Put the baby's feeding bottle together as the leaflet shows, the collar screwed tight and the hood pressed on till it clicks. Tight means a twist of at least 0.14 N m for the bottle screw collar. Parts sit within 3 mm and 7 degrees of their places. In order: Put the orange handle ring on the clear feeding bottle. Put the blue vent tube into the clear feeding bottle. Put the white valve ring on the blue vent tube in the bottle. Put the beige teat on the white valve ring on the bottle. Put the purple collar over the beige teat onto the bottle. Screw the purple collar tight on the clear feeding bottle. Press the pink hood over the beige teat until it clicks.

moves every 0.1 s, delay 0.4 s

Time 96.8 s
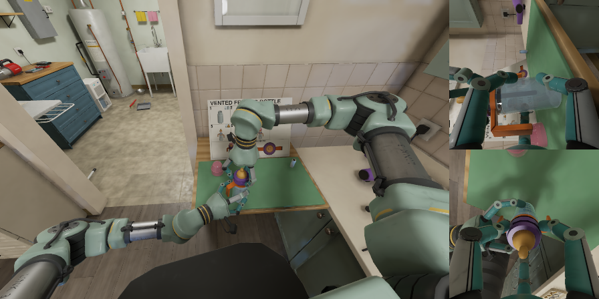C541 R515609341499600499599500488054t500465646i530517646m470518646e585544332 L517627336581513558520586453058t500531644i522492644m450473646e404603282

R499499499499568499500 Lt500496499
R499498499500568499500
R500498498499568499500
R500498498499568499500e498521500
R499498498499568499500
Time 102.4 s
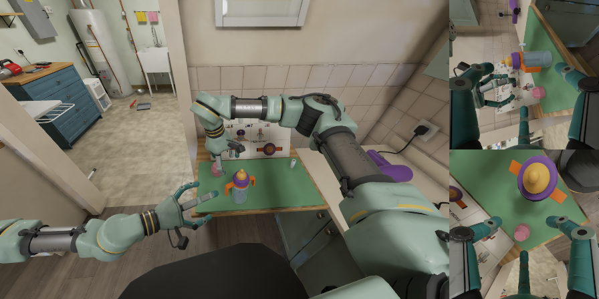C541 R499605357520597515411524461083t500450646i543524646m457525646e559547338 L485610319579526556511584446113t500564647i555468646m444467647e374575269

R485524514503479493500
R487522513503481494500
R489518510503483495500
R492513508502487496500
R494508505501491498500
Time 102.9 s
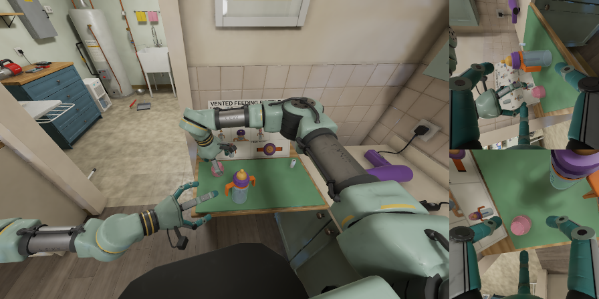C541 R492615364524594526431535437083t500450646i543525646m457525646e548549338 L485610319578526556511584446113t500564647i555468646m444468647e374574269

R497505503501495499500
hold
hold
hold
R501499499500500500500
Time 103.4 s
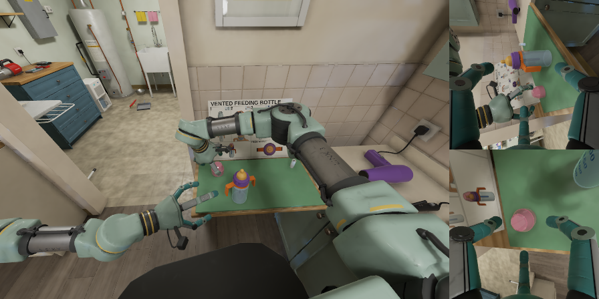C541 R488622369524591533447541426083t500450646i543524646m457525646e542553338 L485610319578526556511584446113t500564647i555468646m444468647e374574269

hold
hold
hold
R502499499 L502499500
R503499499 L503499500
Le502498504
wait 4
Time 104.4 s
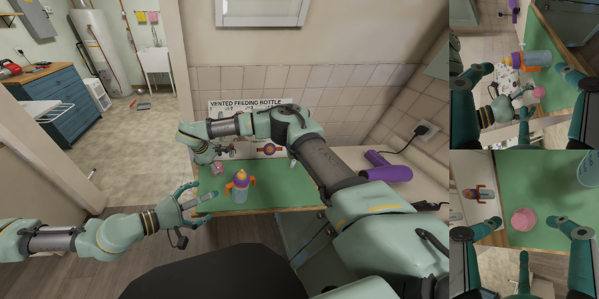C541 R488622369524591534448541425083t500450646i543524646m457525646e542553338 L485610319578526556511584446113t500564647i555468646m444468647e374574270

R504510503e498505500
R507522508e498512500
R509531511e501517499
R509531511
R508525509500499500500
R507520507
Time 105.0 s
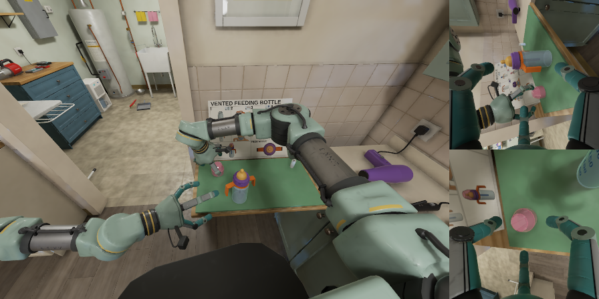C541 R488623369524591534448541425083t500450646i543524646m457525646e542553338 L485610319578526556511584446113t500564647i555468646m444468647e374573270

R505513504
hold
hold
hold
hold
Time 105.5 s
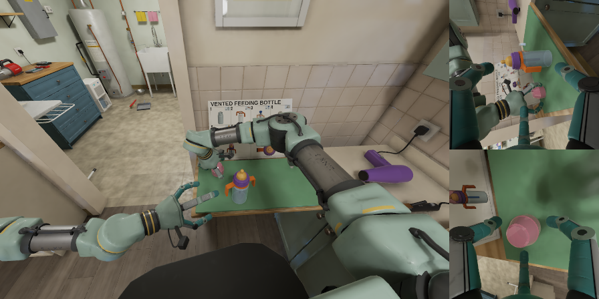C541 R491635373524591533448541425083t500450646i543524646m457525646e543560338 L485610319578526556511584446113t500564647i555468646m444468647e374574270

Rt500509500i492496500m507496500
Rt500512500i489494500m510494500
Rt500512500m510494500
Rt500511500i490494500m510494500
Rt500501500i499499500m501499500
Rt500505499i493496498m507496498
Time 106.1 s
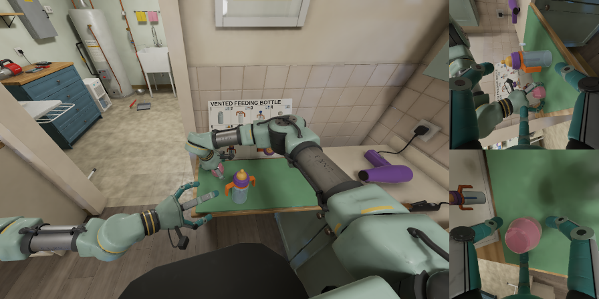C541 R492636374524591534449541425076t500454646i540523647m460523646e543561338 L485610319578526556511584446113t500564647i555468646m444468647e374574270

Rt500511497i485492495m515491495
Rt500517494i478488491m522487491
R501490499500499500500t500516495m521488492
R501475499500497500500i480489492
R503459497500491501500
R506449492500485501500
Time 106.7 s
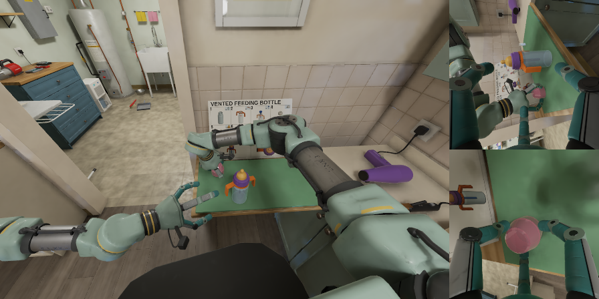C541 R492636374524591534449541425055t500464646i530517646m468518646e543561338 L485610319578526556511584446113t500564647i555468646m444468647e374574270

R512446485500480500500
R517448478500477500500
R521450473500476500500
R524453470500476500500 L501499499
R525453468500476500500
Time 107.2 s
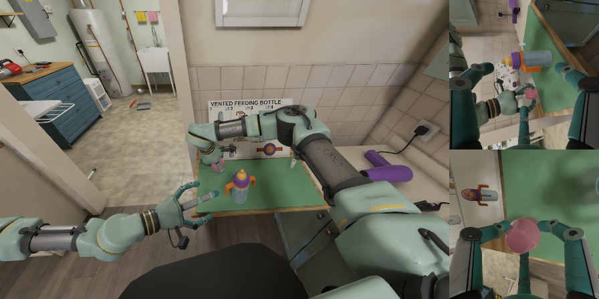C541 R492624373519591536456541420054t500465646i530517646m469518646e547554338 L485610319578526556511584446113t500564647i555468646m444468647e374574270

R525454467500476500500
R525454466499476500500
R525456466499476499500
R525460466499476499500i481490493m520487492
R525465466500476499500
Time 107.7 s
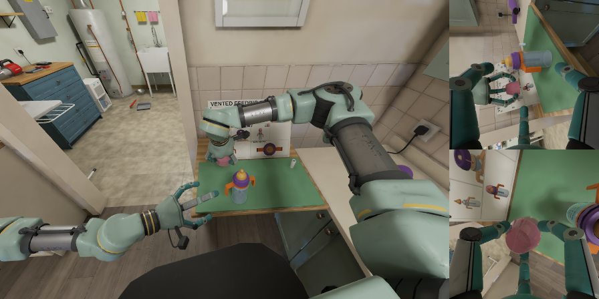C541 R500605363506591541485541410054t500465646i530517646m469518646e564539337 L485610319578526556511584446113t500564647i555468646m444468647e374574270

R525476467500478500500
R523490470500480500500
R519502475500484500500
R514508481499489500500
R508507488499493500500
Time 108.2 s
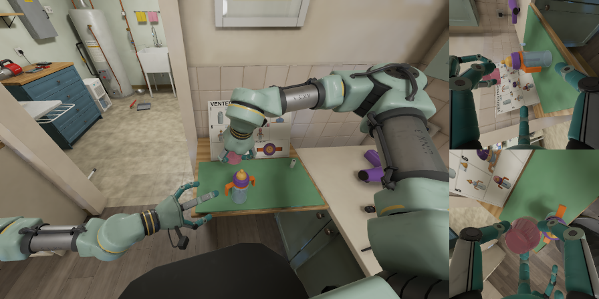C541 R510589350493591541516541410053t500465646i529516646m469518646e582529330 L485610319578526556511584446113t500564647i555468646m444468647e374574270

R505504493
R502501496500498500500m520486492
R501500497
hold
hold
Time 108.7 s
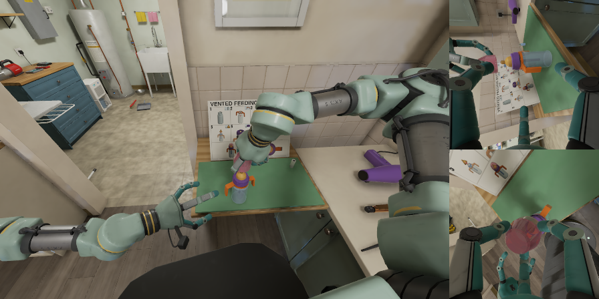C541 R516590342485591538532541415053t500465646i529516646m469518646e593530326 L485610319578526556511584446113t500564647i555468646m444468647e373574270

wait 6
R499498499
hold
hold
hold
hold
R498507497499500500500
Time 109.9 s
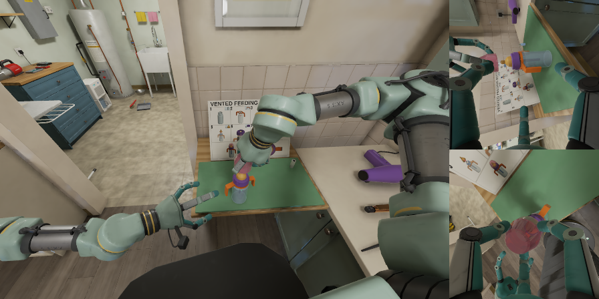C541 R516590341485591538533541415053t500465646i529516646m469518646e594531325 L485610319578526556511584446113t500564647i555468646m444468647e374574270

R497514496m519485492
R497522496498500500500
R498523498
R500520499
R500516499
R500509498
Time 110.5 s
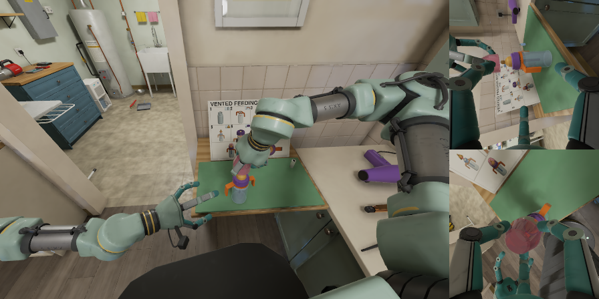C541 R515593341485592537533540415053t500465646i529516646m468518646e593531326 L485610319578526556511584446113t500564647i555468646m444468647e374574270

hold
hold
hold
R501499499
R501501499
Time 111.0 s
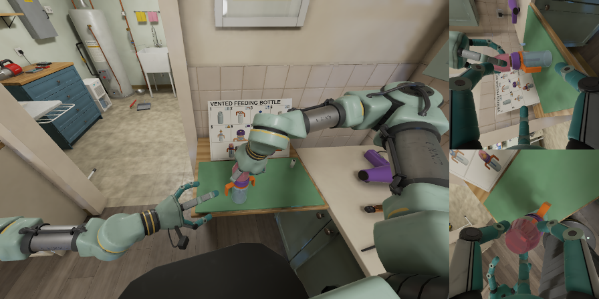C541 R515600340485592536533539414053t500465646i529516646m468517646e593537327 L485610319578526556511584446113t500564647i555468646m444468647e374574270

R501504499
R501506498
R501506498
R501506498
R500506498
R500506499
R500505499
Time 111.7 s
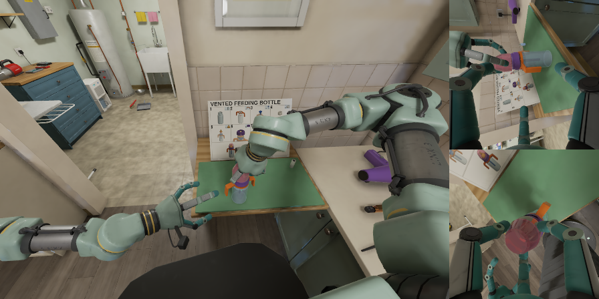C541 R515601340485592536533539414053t500465646i529516646m468517646e593538328 L485610319578526556511584446113t500564647i555468646m444468647e374574270

R500504499
R500503498500500499500t500517494i483491494m520487492
hold
hold
R500503499500500500500
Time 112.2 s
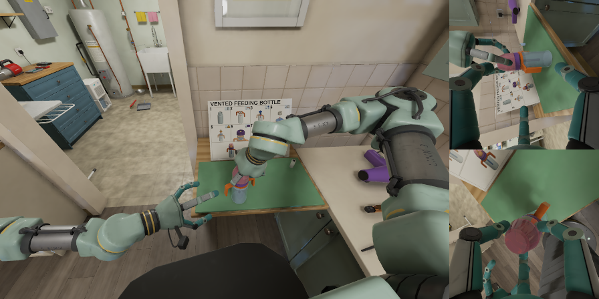C541 R515604340485592536533539414053t500465646i529516646m468517646e593539328 L485610319578526556511584446113t500564647i555468646m444468647e374574270

hold
R500502499
R500499499
hold
hold
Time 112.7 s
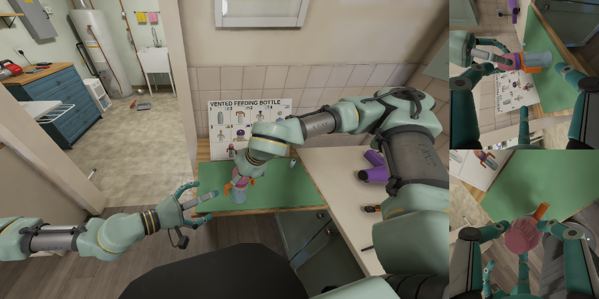C541 R515604340486592537534539414053t500464646i529516645m468517646e592539328 L485610319578526556511584446113t500564647i555468646m444468647e374574271

hold
R500499499
hold
hold
R500499499
hold
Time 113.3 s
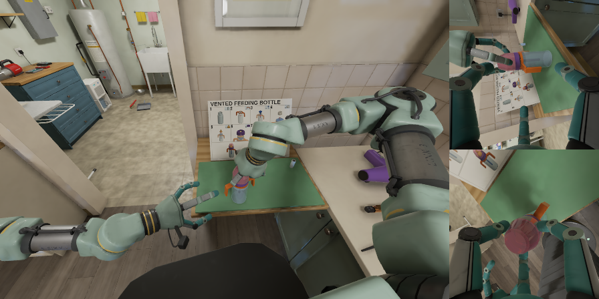C541 R515604340486592536534539414053t500464646i529515645m468517646e592539328 L485610319578526556511584446113t500564647i555468646m444468647e374574270

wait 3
R500501499t500515496i486493496m517489494
R499503499500501500500t500506498i494497498m507495498
Rt500499500i501500500m499500500
R500500498t500498500i501501500m498501500
R501489496500500500500t500498500i502502500m497502500
R502474494500499500500t500497500i503503500m497502500
R503458490t500490501i511508501m491506501
R505449486t500487501i514509501m489507501
R506449484m490507501
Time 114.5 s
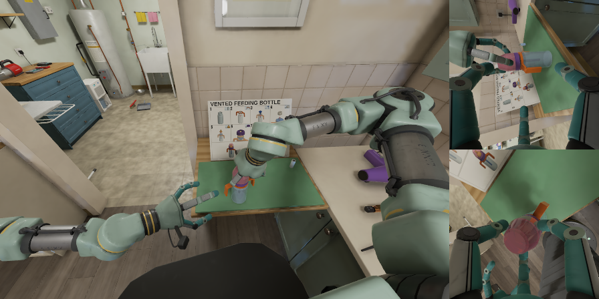C541 R515604340486592537533539414057t500462646i531515645m467517646e592540329 L485610319578526556511584446113t500564647i555468646m444468647e374574271

R506454484t500494500
R505465487
R503475490i501501500
R502485494
hold
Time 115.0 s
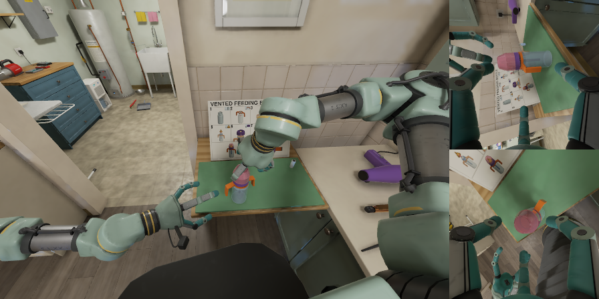C541 R517590336485592537533540414084t500449647i543524647m457524647e594531325 L485610319578526556511584446113t500564647i555468646m444468647e374574270

hold
hold
hold
hold
hold
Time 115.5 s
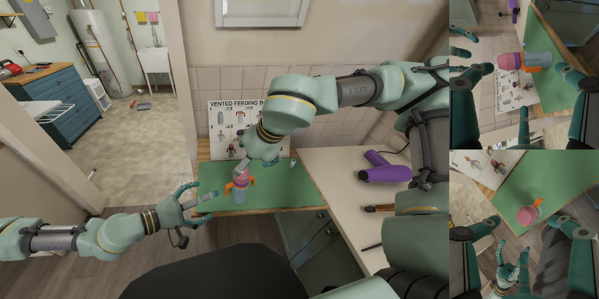C541 R518580333485592536533539414089t500447647i546526647m454526647e596525323 L485610319578526556511584446113t500564647i555468646m444468647e374574270

hold
hold
hold
hold
hold
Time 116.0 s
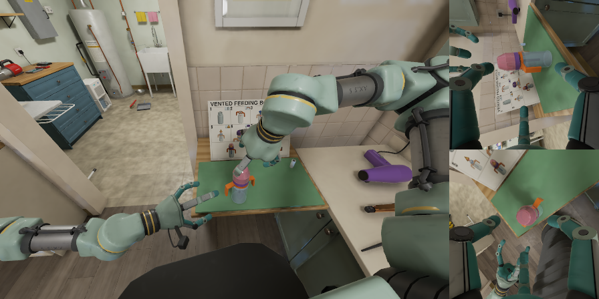C541 R518580333485592536533539414089t500447647i546526647m454526647e596525323 L485610319578526556511584446113t500564647i555468646m444468647e374574270

hold
hold
hold
hold
hold
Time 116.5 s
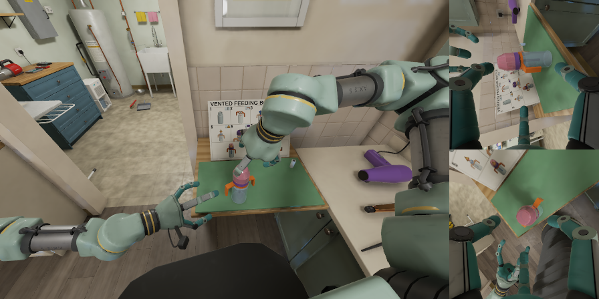C541 R518580333485592536533539414089t500447647i546526647m454526647e596525323 L485610319578526556511584446113t500564647i555468646m444468647e374574270

done
